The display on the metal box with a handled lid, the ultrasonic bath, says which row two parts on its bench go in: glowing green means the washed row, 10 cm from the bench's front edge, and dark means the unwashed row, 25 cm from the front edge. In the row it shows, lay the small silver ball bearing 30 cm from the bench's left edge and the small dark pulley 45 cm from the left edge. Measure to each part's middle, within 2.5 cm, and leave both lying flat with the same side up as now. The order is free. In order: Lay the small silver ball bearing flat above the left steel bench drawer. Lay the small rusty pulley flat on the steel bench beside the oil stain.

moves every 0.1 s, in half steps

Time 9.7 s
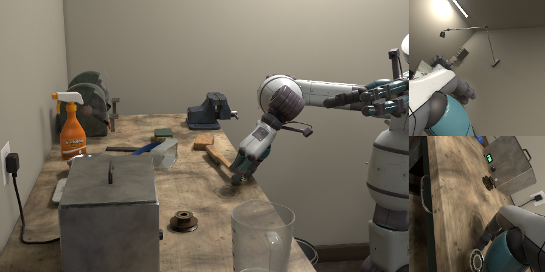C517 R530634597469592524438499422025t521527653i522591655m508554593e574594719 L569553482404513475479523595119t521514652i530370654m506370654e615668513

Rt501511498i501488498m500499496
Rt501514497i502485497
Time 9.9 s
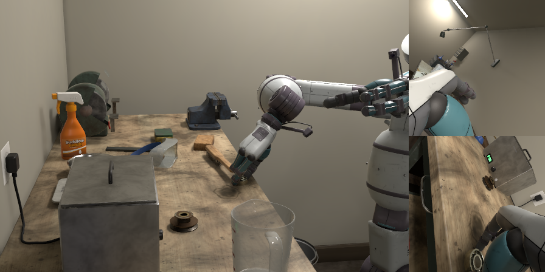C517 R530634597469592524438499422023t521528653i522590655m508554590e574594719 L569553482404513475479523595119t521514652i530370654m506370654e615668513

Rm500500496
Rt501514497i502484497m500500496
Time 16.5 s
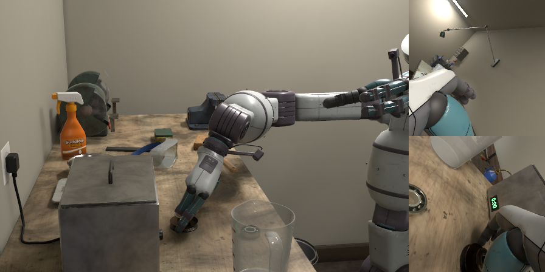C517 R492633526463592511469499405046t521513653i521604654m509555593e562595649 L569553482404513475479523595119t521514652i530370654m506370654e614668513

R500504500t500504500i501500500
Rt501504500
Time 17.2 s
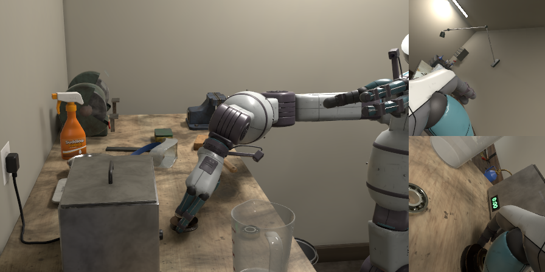C517 R492634526463592511469499405039t521517653i521600655m509554590e562595649 L569553482404513475479523595119t521514652i530370654m506370654e614668513

R500500500t502523497i503478497m500500496
R500492500m500500496
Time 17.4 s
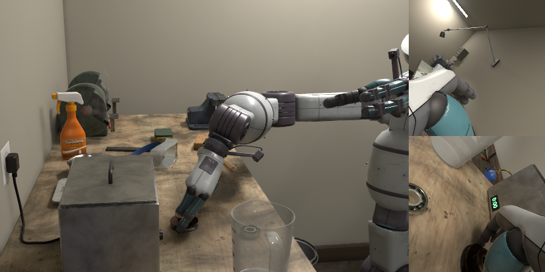C517 R492634526463592511469499405038t521518653i522599654m509554588e562595649 L569553482404513475479523595119t521514652i530370654m506370654e614668513

R502480500m500500496
R513464510
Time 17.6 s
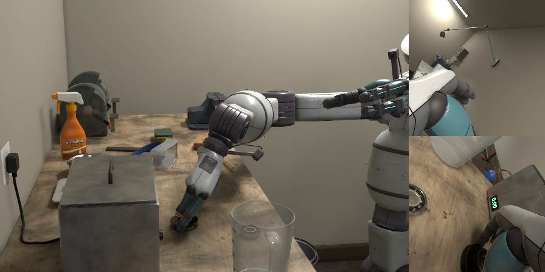C517 R492634526463592512469500405038t521518653i522599655m509554585e562595649 L569553482404513475479523595119t521514652i530370654m506370654e614668513

R529454522500500500500m500500496e497472534
R553464542e494478556
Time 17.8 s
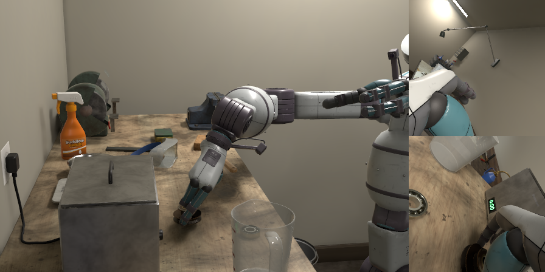C517 R494630527463592511469499405038t522518653i522599655m509554583e562592653 L569553481404513475479523595119t521514652i530370654m506370654e614668513

R569482556500502498500m500501497e496492574
R576496561e499502583
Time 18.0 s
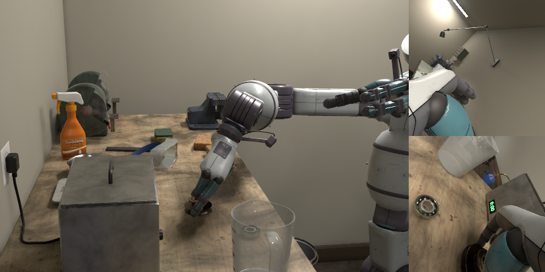C517 R503626534463592512469499405038t522518653i522599655m509555580e561591661 L569553482404513475479523595119t521514652i530370654m506370654e615668513

R576498561e501500579
R576498561501500496500e504500575
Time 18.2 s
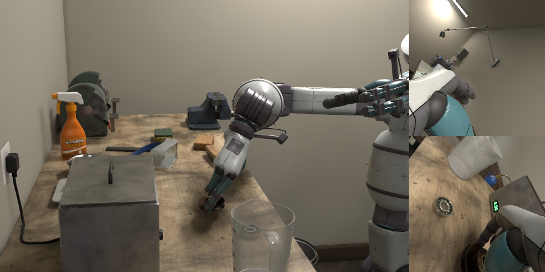C517 R511626541463592511469499405039t522518653i522599655m509555579e561592670 L569553482404513475479523595119t521514652i530370654m506370654e615668513

R575498559e506500572
R563508551e506504557
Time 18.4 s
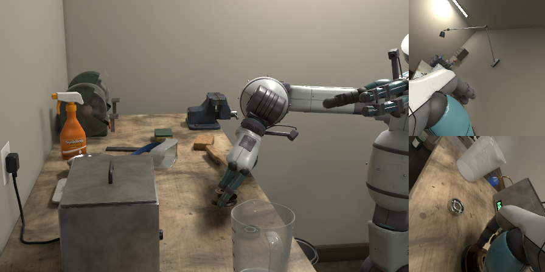C517 R517626545464593511469499405039t522518653i522599655m509555579e562592677 L569553482404513475479523595119t521514652i530370654m506370654e615668513

R549518537e506510543
R527526520e504514527
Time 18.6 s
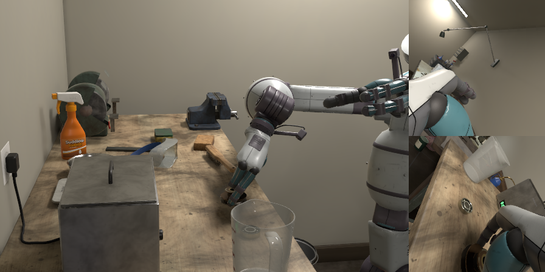C517 R524628551464593511469499405039t522518653i522599655m509555579e562593683 L569553482404513475479523595119t521514652i530370654m506370654e615668513

R511526508e501512508
R502522500e500512502
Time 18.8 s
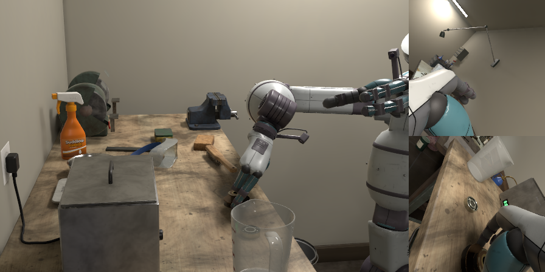C517 R525631552464593511469499405039t522518653i522599655m509555579e563594684 L569553482404513475479523595119t521514652i530370654m506370654e614668513

R500514498e500508500
R500504500e500502498
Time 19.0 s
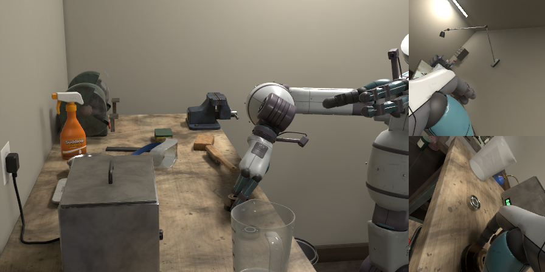C517 R525633552465593512469500405039t522518653i522599655m509555579e563595684 L569553482404513475479523595119t521514652i530370654m506370654e614668513

hold
R500498500
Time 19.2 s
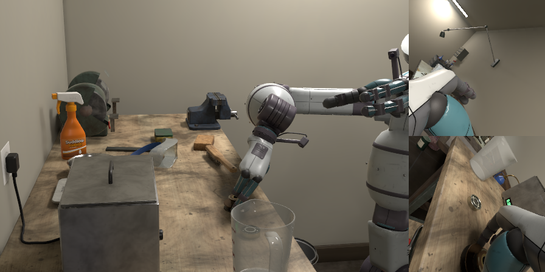C517 R526634552465593512469500405039t522518653i522599655m509555579e563596684 L569553482404513475479523595119t521514652i530370654m506370654e614668513

hold
R500500500t500517498i501484499m500500499
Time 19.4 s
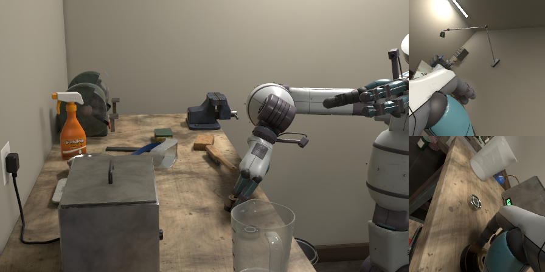C517 R525634552465593512469500405039t522518653i522599655m509555579e563596684 L569553482404513475479523595119t521514652i530370654m506370654e614668513

R500502500t500506500i500494500m500500499
Rt500499500i501500500m500500501
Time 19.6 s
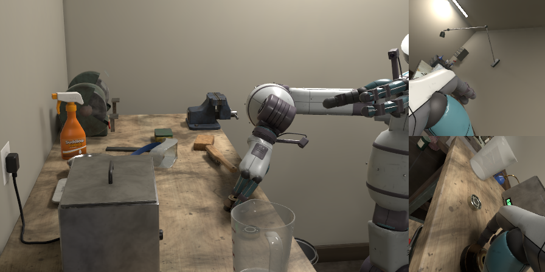C517 R525634552465593512469500405039t522518653i522600655m509555579e563596684 L569553482404513475479523595119t521514652i530370654m506370654e614668513

Ri501500500m500500501
Rt500499500i500501500
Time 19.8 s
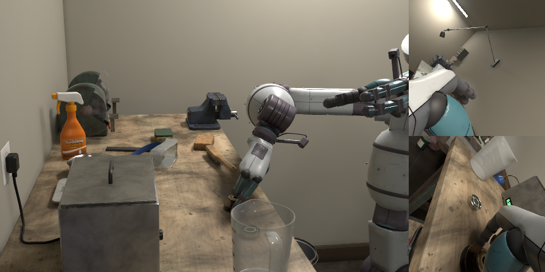C517 R525634552465593512469500405042t521516653i522601655m509555580e563596684 L569553482404513475479523595119t521514652i530370654m506370654e614668513

hold
R500500500t500498500i500502500
R500490500t500494500i500506500m500499503
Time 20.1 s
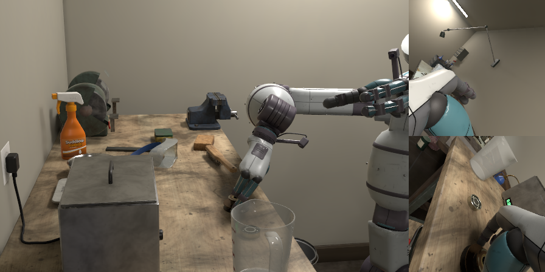C517 R526634552465593512469500405043t521515654i522601655m509555580e563596684 L569553482404513475479523595119t521514652i530370654m506370654e615668513

R500472500t500491500i500510500m500499507
R502444500i499507500m500499509
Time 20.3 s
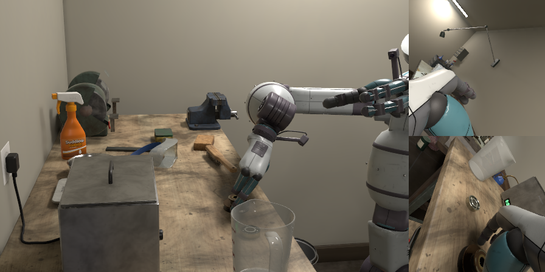C517 R525631552465593512469500405050t521510654i522607655m509554583e563595684 L569553482404513475479523595119t521514652i530370654m506370654e614668513

R506422503t500498500i499500500m500500508e500454498
R517408510t500497500i500501500m500500506e503444508
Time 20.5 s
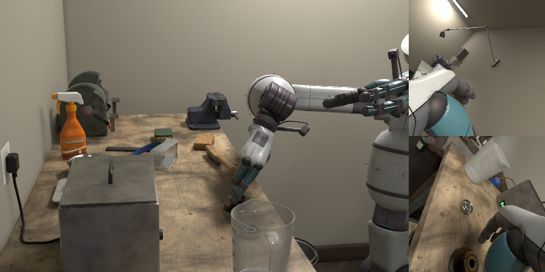C517 R526623553465593512469500405054t521507654i521610655m509554589e563590683 L569553482404513475479523595119t521514652i530370654m506370654e614668513

R529404520t500494500i500505500e506444517
R540416530t500491500i500509500
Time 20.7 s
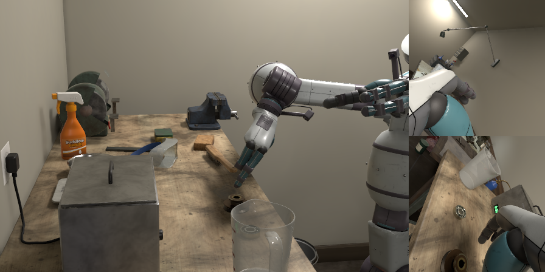C517 R529613555465593511469500405058t521505654i521611655m509554592e563584685 L569553482404513475479523595119t521514652i530370654m506370654e614668513

R544430534
R535454527m500500501
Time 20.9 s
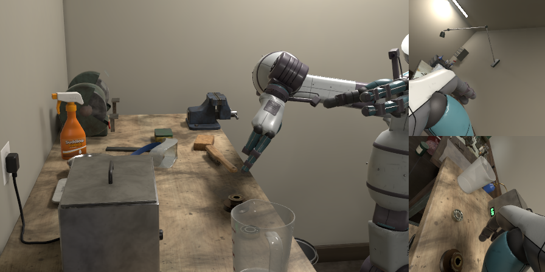C517 R534605558464593511469500405067t521499654i521618655m509554592e564580688 L569553482404513475479523595119t521514652i530370654m506370654e614668513

R522472515
R509490507
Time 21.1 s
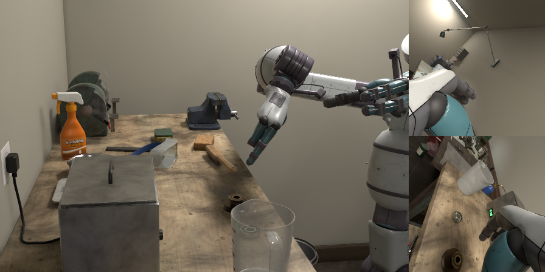C517 R537602560464593511469500405068t521498654i521618655m509554593e565579689 L569553482404513475479523595119t521514652i530370654m506370654e614668513

R502498502
hold
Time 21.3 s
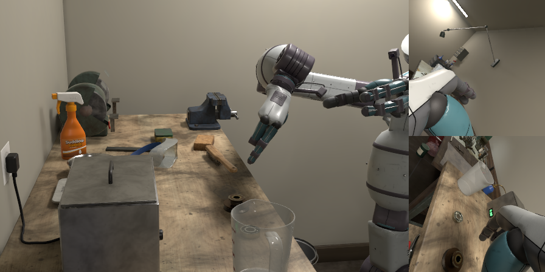C517 R537601560465593512469500405068t521498654i521618655m509554593e565578690 L569553482404513475479523595119t521514652i530370654m506370654e614668513

hold
hold
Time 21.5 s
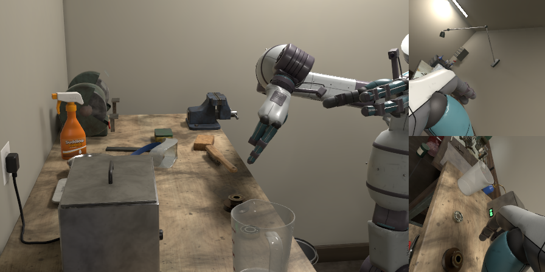C517 R537601560465593512469500405068t521498654i521618655m509554593e565578690 L569553482404513475479523595119t521514652i530370654m506370654e614668513

hold
hold
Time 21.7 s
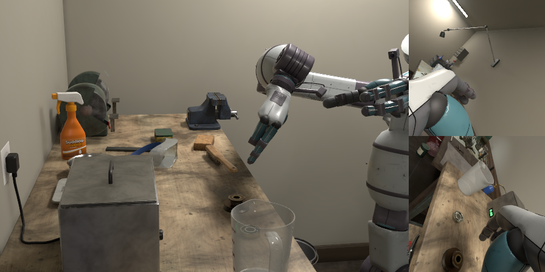C517 R537601560465593512469500405068t521498654i521618655m509554593e565578690 L569553482404513475479523595119t521514652i530370654m506370654e614668513

hold
hold
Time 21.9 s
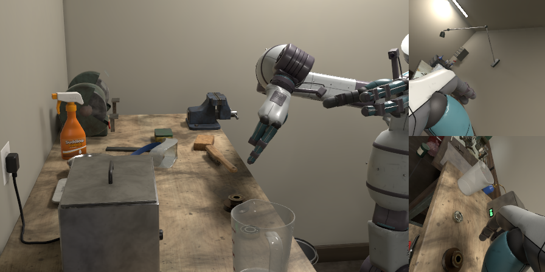C517 R537601560465593512469500405068t521498654i521618655m509554593e565578690 L569553482404513475479523595119t521514652i530370654m506370654e614668513

hold
hold
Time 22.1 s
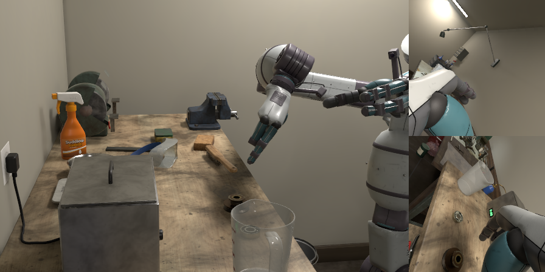C517 R537601560465593512469500405068t521498654i521618655m509554593e565578690 L569553482404513475479523595119t521514652i530370654m506370654e614668513

done
